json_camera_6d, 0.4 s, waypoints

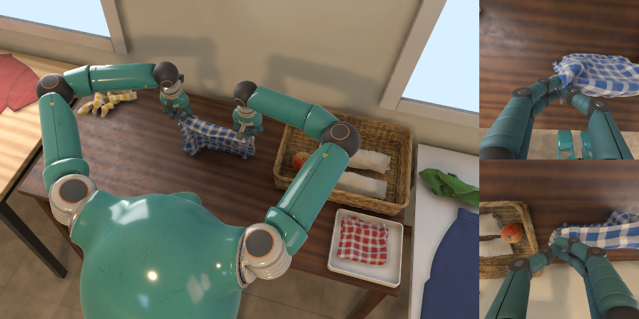R 29 -87 1357, 4 41 91, -96 -22 15, 0, tips 0 -7 145, 12 3 145, -12 5 147. L -197 -145 1377, 4 40 91, 96 24 -15, 0, tips 0 9 146, 12 -4 147, -12 -5 147. Base. Camera 2050, 2 -58 -81
{"right": {"position": [0.029, -0.087, 1.357], "rotation": [-0.264, 0.886, -0.380, -0.963, -0.224, 0.146], "gripper": 0.000, "thumb": [0.000, -0.007, 0.145], "index": [0.012, 0.003, 0.145], "middle": [-0.012, 0.005, 0.147]}, "left": {"position": [-0.197, -0.145, 1.377], "rotation": [0.283, -0.882, 0.377, 0.958, 0.242, -0.152], "gripper": 0.000, "thumb": [0.000, 0.009, 0.146], "index": [0.012, -0.004, 0.147], "middle": [-0.012, -0.005, 0.147]}, "base": [0.000, 0.000, 0.000]}

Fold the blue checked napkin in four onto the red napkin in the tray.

{"right": {"position": [0.017, -0.036, 1.357], "rotation": [-0.265, 0.867, -0.423, -0.964, -0.223, 0.147], "gripper": 0.000, "thumb": [0.000, -0.002, 0.143], "index": [0.012, 0.001, 0.144], "middle": [-0.012, -0.001, 0.145]}, "left": {"position": [-0.210, -0.093, 1.375], "rotation": [0.279, -0.864, 0.420, 0.960, 0.236, -0.152], "gripper": 0.000, "thumb": [0.000, 0.001, 0.142], "index": [0.012, 0.000, 0.144], "middle": [-0.012, 0.000, 0.145]}, "base": [0.000, 0.000, 0.000]}
